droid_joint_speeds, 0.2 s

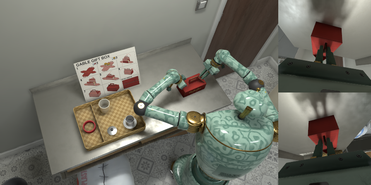R joints 101 -9 -73 48 140 -105 -32, 536 149 101, -30 47 -83, -84 -54 0, 14. L joints 94 85 -71 128 125 -74 4, 455 274 102, 30 -49 -82, 85 53 0, 11. Torso joints 208. Base. Camera -518 517 1561, 51 4 -86, 11 -99 2

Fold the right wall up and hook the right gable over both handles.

[0.00, 0.00, 0.00, 0.01, 0.00, 0.00, 0.00, 0.87, 0.00, 0.00, 0.00, 0.00, 0.00, 0.00, 0.01, 0.84, 0.000, 0.000, 0.000, 0.00]
